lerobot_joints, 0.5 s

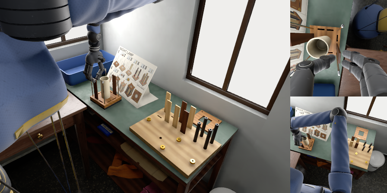R joints 90 -2 -117 92 -62 4 11, 623 208 951, -8 1 -100, -99 12 8, 17, tips 0 -21 176, 15 19 178, -15 19 178. Torso joints 914. Camera -178 -670 1611, 70 44 -56, 56 -83 5
{"j1.pos": 90.1, "j2.pos": -2.4, "j3.pos": -116.8, "j4.pos": 91.7, "j5.pos": -62.2, "j6.pos": 3.7, "j7.pos": 11.0, "grip.pos": 11, "thumb_x.pos": 0.0, "thumb_y.pos": -20.5, "thumb_z.pos": 176.2, "index_x.pos": 15.2, "index_y.pos": 19.3, "index_z.pos": 178.2, "middle_x.pos": -15.2, "middle_y.pos": 19.5, "middle_z.pos": 178.0, "t1.pos": 913.7}

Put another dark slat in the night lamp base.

{"j1.pos": 95.8, "j2.pos": 4.6, "j3.pos": -114.5, "j4.pos": 99.2, "j5.pos": -64.3, "j6.pos": 6.3, "j7.pos": 11.1, "grip.pos": 12, "thumb_x.pos": 0.0, "thumb_y.pos": -20.3, "thumb_z.pos": 176.2, "index_x.pos": 15.2, "index_y.pos": 19.0, "index_z.pos": 178.3, "middle_x.pos": -15.2, "middle_y.pos": 19.1, "middle_z.pos": 178.5, "t1.pos": 913.3}
